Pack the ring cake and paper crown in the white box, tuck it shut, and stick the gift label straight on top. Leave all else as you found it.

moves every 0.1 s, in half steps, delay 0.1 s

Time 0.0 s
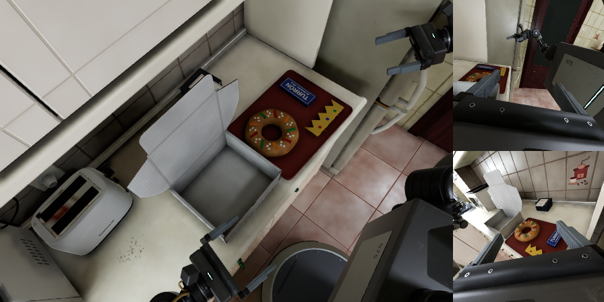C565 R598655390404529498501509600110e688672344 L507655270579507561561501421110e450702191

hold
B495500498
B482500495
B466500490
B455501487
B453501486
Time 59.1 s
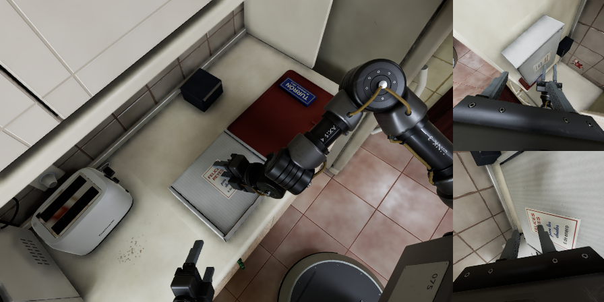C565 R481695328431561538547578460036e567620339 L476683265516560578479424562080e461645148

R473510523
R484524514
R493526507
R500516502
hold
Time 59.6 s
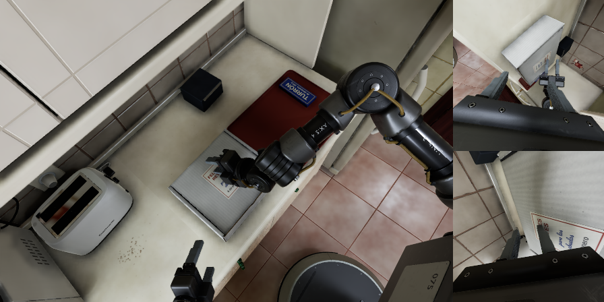C565 R476698331430561538547579460036e566624340 L476683265516560578479424562080e461645148

hold
hold
R502492498
R504474499498500500540
R510450497500500500540e517462496
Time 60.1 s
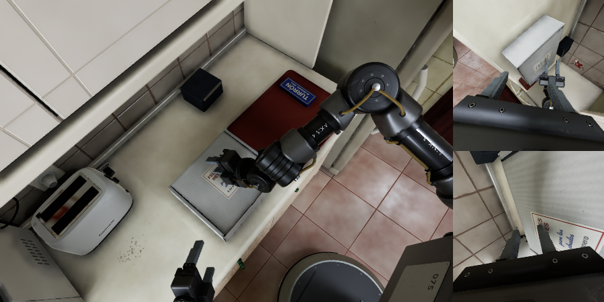C565 R477696331430561538547578460036e567622340 L476684265516560578479425562080e461645148

R522434499500500500540e525450495
R542432505500500500540e543448507
R561436516500500500531e560450521
R570440523e569452525
R571444525
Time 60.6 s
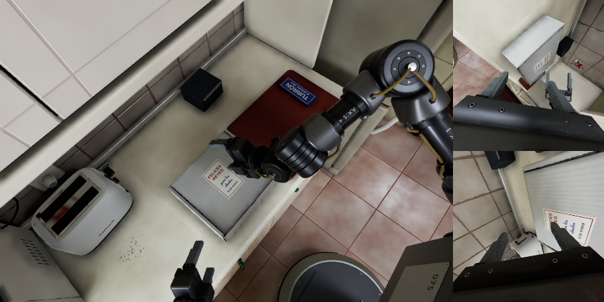C565 R488680334430561538547579460090e579609343 L476683265516560578479424562080e461645148

R568448520
R559454515
R545464514
R529478510
R515488506
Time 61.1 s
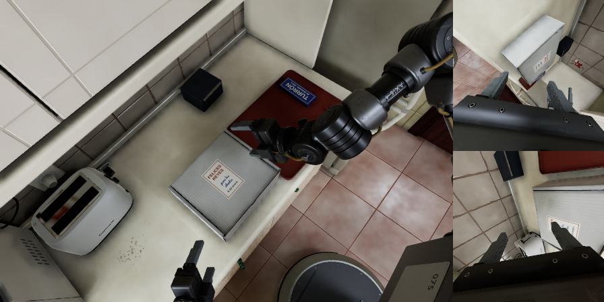C565 R502669338430561538547579460090e594603348 L476683265516560578479424562080e461646148

hold
R500500500
hold
hold
hold
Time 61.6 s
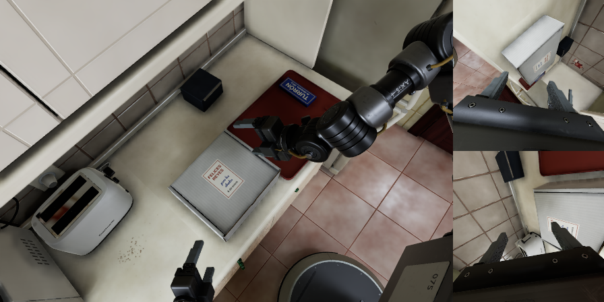C565 R503668338430561538547579460090e595602348 L476683265516560578479425562080e461645148

hold
hold
hold
hold
hold
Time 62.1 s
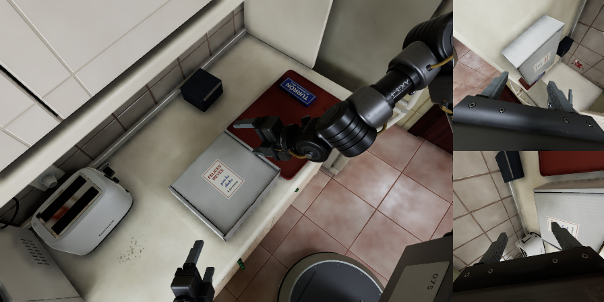C565 R503668338430561538547579460090e595602348 L476683265516560578479425562080e461645148

hold
hold
hold
hold
hold
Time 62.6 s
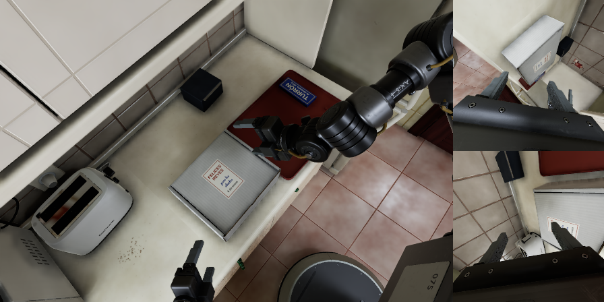C565 R503668338430561538547579460090e595602348 L476683265516560578479425562080e461645148

done
